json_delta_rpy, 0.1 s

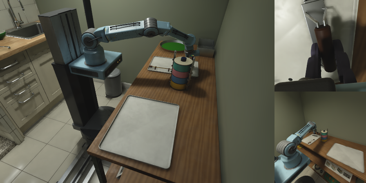R 723 337 61, 17 24 -96, 96 17 21, 19. Camera 725 -915 659, -27 74 -61, 94 34 0

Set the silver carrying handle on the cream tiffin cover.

{"arm": {"position": {"x": 0.1, "y": -0.1, "z": 3.4}, "grip": 0.00}}
